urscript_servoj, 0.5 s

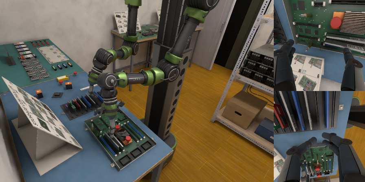R joints -21 -6 110 -14 -72 -152, 456 -94 100, -7 5 -100, -99 9 7, 13, tips 0 -16 145, 12 15 146, -12 15 146. L joints -15 13 87 -26 -95 -83, 568 111 88, 11 -27 -96, 13 96 -25, 126, tips 0 75 145, 12 -74 146, -12 -74 146. Torso joints 752. Base. Camera 908 609 702, -62 -55 -57, -70 71 7
servoj([-0.3672, -0.0967, 1.9275, -0.2454, -1.2526, -2.6544]) # right
rq_move(228) # right
set_thumb([0.000, -0.016, 0.145]) # right
set_index([0.012, 0.015, 0.146]) # right
set_middle([-0.012, 0.015, 0.146]) # right
servoj([-0.2545, 0.2320, 1.5136, -0.4583, -1.6652, -1.4494]) # left
rq_move(0) # left
set_thumb([0.000, 0.075, 0.145]) # left
set_index([0.012, -0.074, 0.146]) # left
set_middle([-0.012, -0.074, 0.146]) # left
set_torso([0.752])
set_base([0.000, 0.000, 0.0000])

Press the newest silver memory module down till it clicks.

servoj([-0.1574, -0.2862, 2.0066, -0.1667, -1.0968, -2.8563]) # right
set_thumb([0.000, -0.015, 0.145]) # right
set_index([0.012, 0.014, 0.146]) # right
set_middle([-0.012, 0.014, 0.146]) # right
servoj([-0.2529, 0.2330, 1.5106, -0.4547, -1.6621, -1.4496]) # left
set_thumb([0.000, 0.075, 0.146]) # left
set_middle([-0.012, -0.073, 0.147]) # left
set_base([0.000, 0.000, -0.0001])
